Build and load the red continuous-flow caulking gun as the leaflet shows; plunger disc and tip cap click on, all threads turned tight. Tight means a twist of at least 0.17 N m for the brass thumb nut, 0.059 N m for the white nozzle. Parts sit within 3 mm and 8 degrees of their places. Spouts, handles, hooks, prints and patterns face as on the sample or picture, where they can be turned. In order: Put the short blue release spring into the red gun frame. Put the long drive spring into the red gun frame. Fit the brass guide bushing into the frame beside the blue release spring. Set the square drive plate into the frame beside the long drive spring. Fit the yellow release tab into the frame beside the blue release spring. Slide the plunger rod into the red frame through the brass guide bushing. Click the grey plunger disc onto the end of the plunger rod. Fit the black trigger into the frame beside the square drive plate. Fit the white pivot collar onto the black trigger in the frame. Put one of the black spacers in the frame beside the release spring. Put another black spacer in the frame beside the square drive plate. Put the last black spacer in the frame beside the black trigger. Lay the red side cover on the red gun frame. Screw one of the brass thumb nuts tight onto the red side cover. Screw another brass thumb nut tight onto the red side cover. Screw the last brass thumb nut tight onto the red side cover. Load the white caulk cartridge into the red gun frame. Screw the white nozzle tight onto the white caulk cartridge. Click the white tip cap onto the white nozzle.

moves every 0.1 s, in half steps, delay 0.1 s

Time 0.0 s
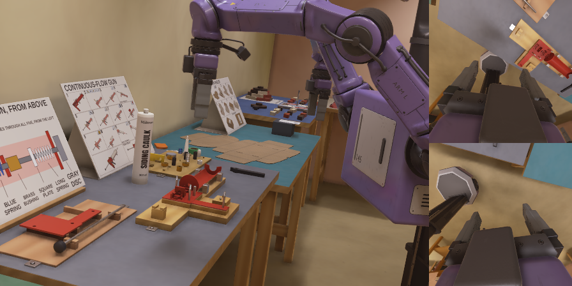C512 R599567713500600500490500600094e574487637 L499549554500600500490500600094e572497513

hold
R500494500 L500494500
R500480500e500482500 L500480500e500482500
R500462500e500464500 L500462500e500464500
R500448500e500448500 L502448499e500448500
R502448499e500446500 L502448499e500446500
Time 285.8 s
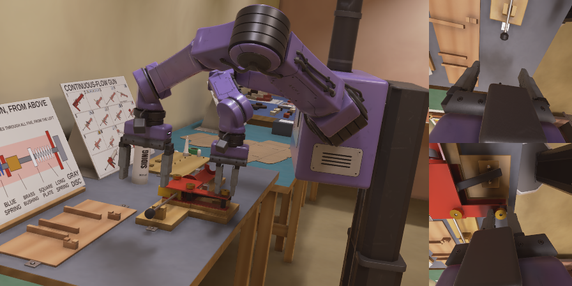C512 R522606594500600500600500498029e516533675 L473589545501600501596500470087e521503483

R500500500500408500500
hold
hold
R500500500500498500491
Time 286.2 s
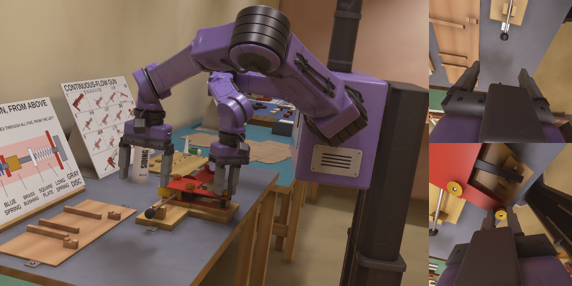C512 R522606594500600500589500546029e516538676 L473589545501600501596500470087e521504483

hold
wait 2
R498500501498500501495
hold
hold
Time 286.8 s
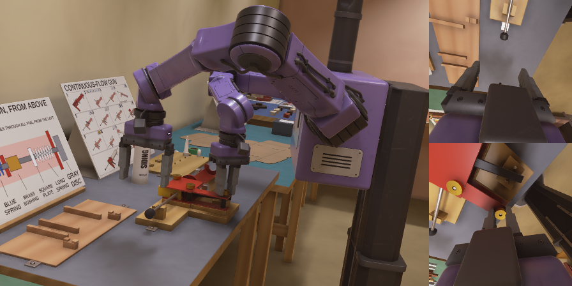C512 R522606594500600500589500546024e516538676 L473589545501600501596500470087e521504483

hold
R498500501500544500500e500492500
R498500501500590500500
R498500501500626500500e498464488
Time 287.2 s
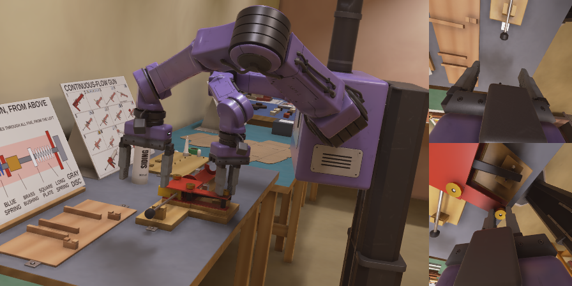C512 R522606594500600500593500536024e517538677 L473589545501600501596500470087e521504483

R498500501500634500500
R498500501500636500500e500458490
R500500500502636499500
R500500500502636499500e500458487
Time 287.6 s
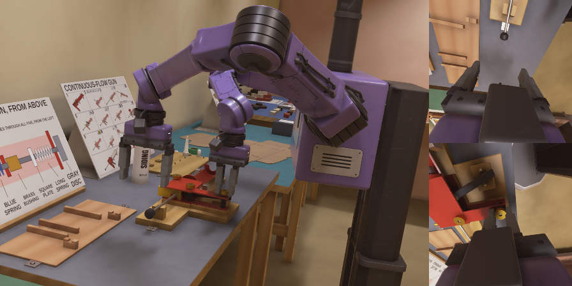C512 R522606594500600499592500460024e516532676 L473589545501600501596500470087e521504483

R501500502502636499500
R501500502500636500500e504458489
R501500502500636500500
R500500500500636500500e504458483
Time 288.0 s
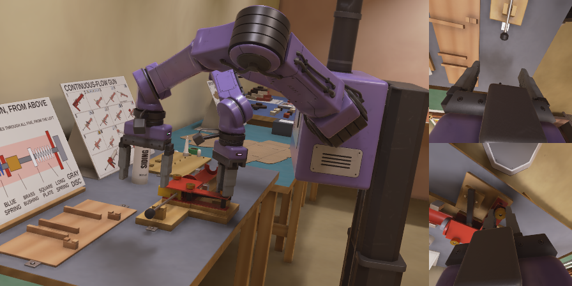C512 R522606594500600500534500406024e517524673 L473589545501600501596500470087e521504483

R502500499502634499500
R502500499502634499500e505458481
R502500499502634499500
R502500499500636500500e509456477
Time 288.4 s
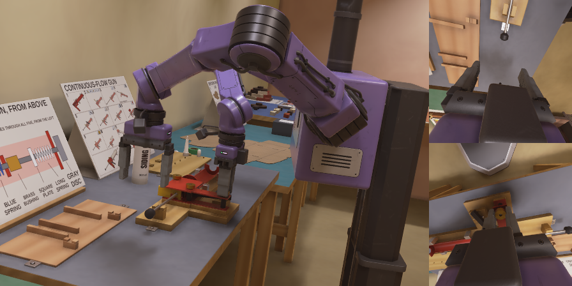C512 R522606594500600500457500410024e517516670 L473589545501600501596500470087e521504483

R502500499500636500500
R502500499500636500500e513454471
R500500497500636500500
R500500497500634500500e517452468
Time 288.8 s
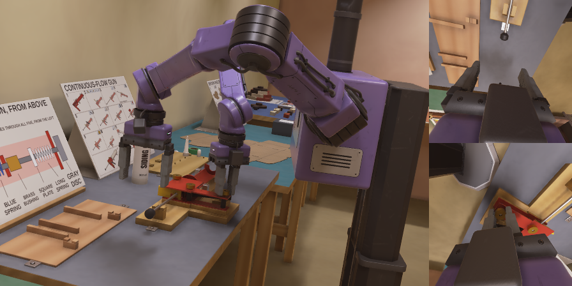C512 R522606594500600500405500468024e519508666 L473589545501600501596500470087e521504483

R500500497500634500500
R500500497500634500500e522452464
R500500497500636500500
R499500498500636500500
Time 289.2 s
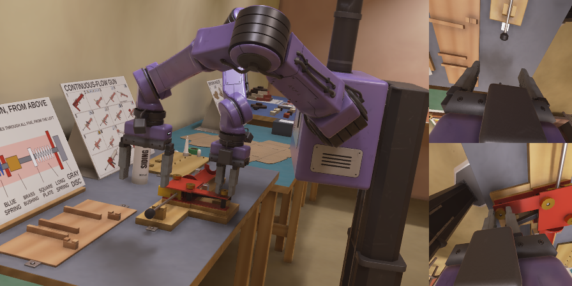C512 R522606594500600500411500546024e523500660 L473589545501600501596500470087e521504483

R499500498500636500500e532450450
R499500498500636500500
R499500498500636500500
R499500498500634500500e540456441
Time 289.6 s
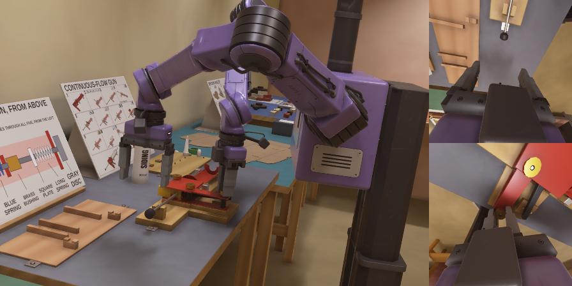C512 R522606594500600500472500596024e528491652 L473589545501600501596500470087e521504483

R499500498500634500500
R499500498500634500500
R497500500500634500500e547468438
R497500500501636502500
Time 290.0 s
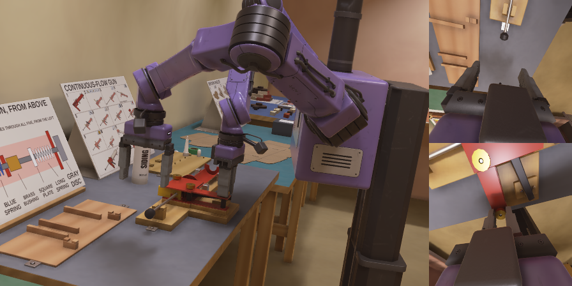C512 R522606594500600499549500587024e535484642 L473589545501600501596500470087e521504483

R498500501503634500500e545478442
R498500501503634500500
R498500501501628502500e539488452
R498500501501590502500
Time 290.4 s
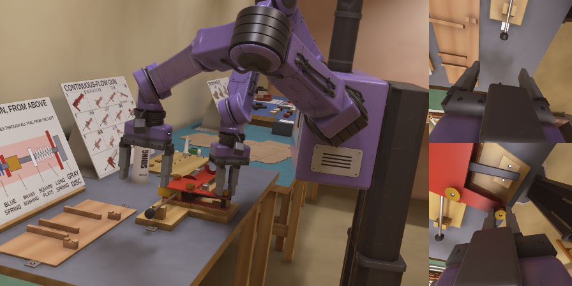C512 R522606594500600500597500526024e543479632 L473589545501600501596500470087e521504483

R498500501500548500500
R500500500500514500500
hold
hold
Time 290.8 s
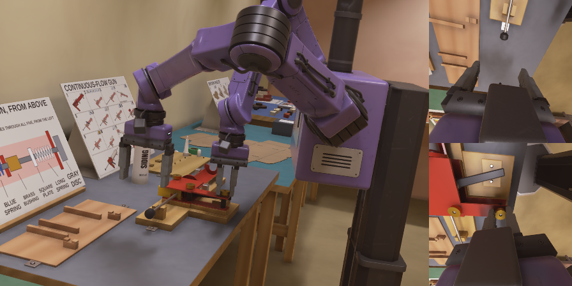C512 R522606594500600500600500495024e546479628 L473589545501600501596500470087e521504483

R500500500500500500510
R500500500500500500505
hold
hold
R501500502500492500500
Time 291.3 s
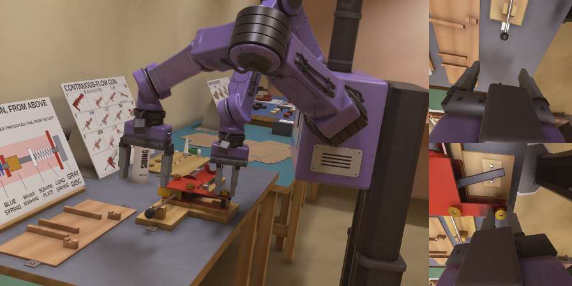C512 R522606594500600500600500495029e546479628 L473589545501600501596500470087e521504483

R501500502500454500500
R501500502500412500500
R500500500500380500500
R500500500500368500500e457518551
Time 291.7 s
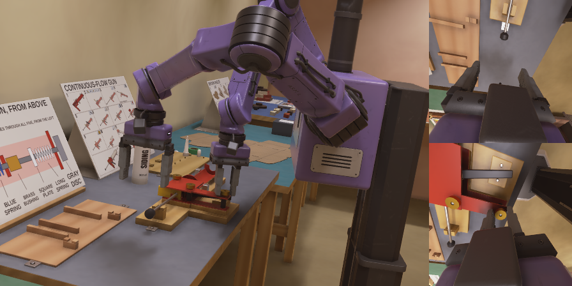C512 R522606594500600500597500526029e544479630 L473589545501600501596500470087e521504483

R500500500500366500500
R500500500500366500500e452528561
R500500500500366500500
R500500500500366500500e453538562
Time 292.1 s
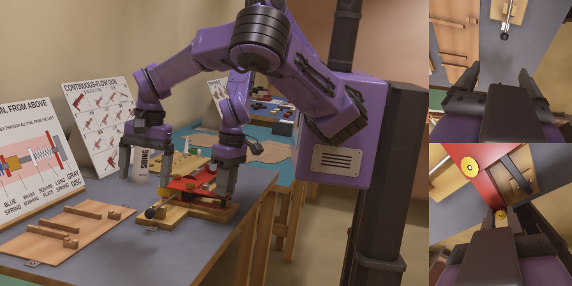C512 R522607594500600500549500587029e537482639 L473589545501600501596500470087e521504483

R498500501498366501500
R500500500498366501500e456546563
R500500500500366500500
R500500500500366500500e462554555
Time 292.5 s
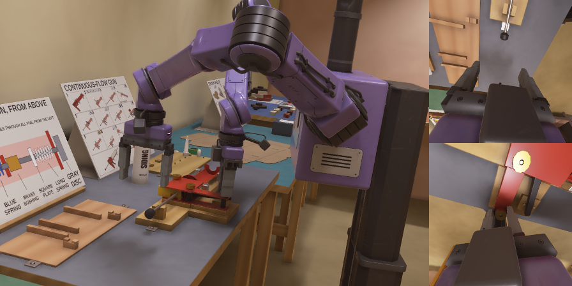C512 R522606594500600499472501596029e529489650 L473589545501600501596500470087e521504483

R498500501500366500500
R500500500500364500500e470554548
R500500500500364500500
R500500500500366500500e475554539
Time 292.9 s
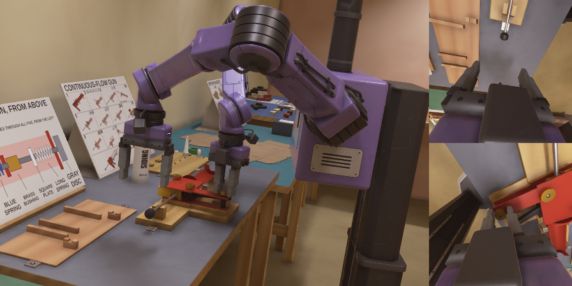C512 R522606594500600500411501546029e523498659 L473589545501600501596500470087e521504483

R500500500500366500500
R500500500498366501500e483554532
R500500500498364501500
R500500500498364501500e487552529
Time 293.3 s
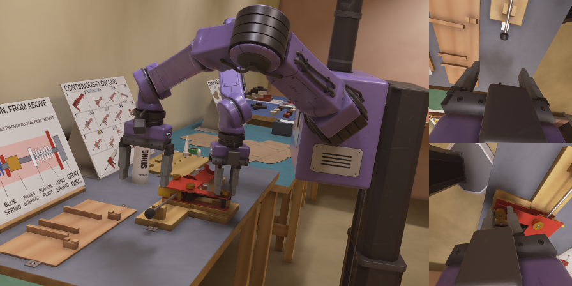C512 R522606594500600500405500469029e520507665 L473589545501600501596500470087e521504483

R503500500500364500500
R501500502501366502500e489550522
R500500500500366500500
R500500500500366500500e492550522
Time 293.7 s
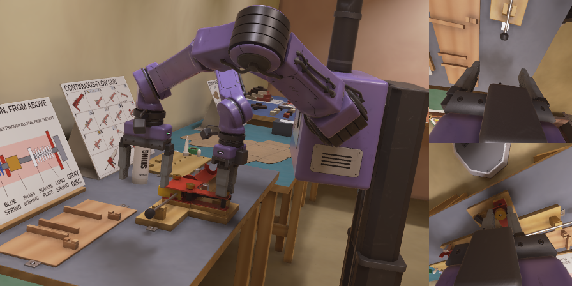C512 R522606594500600500457500410029e518515669 L473589545501600501596500470087e521504483

R500502500500366500500
R500500500498364501500e496546517
R500500500498364501500
R500500500500364500500e497546515
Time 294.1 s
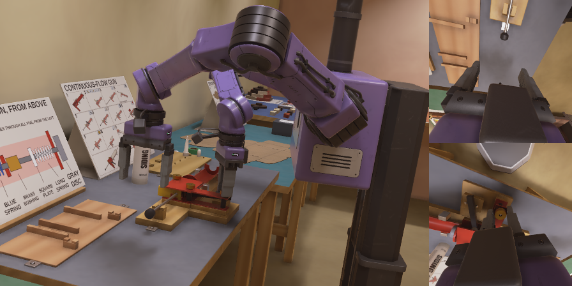C512 R522606594500600500534500406029e517523672 L473589545501600501596500470087e521504483

R500500500500366500500
R500500500500366500500e499548511
R500500500500366500500
R502500499500364500500e500544513
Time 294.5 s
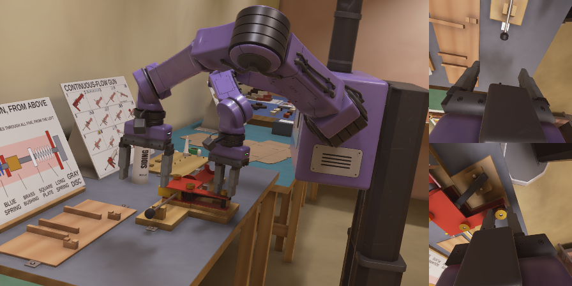C512 R522606594500600500591500459029e516530675 L473589545501600501596500470087e521504483

R500500500500364500500
R500500500500372500500e503542510
R500500500500410500500
R501502502500452500500
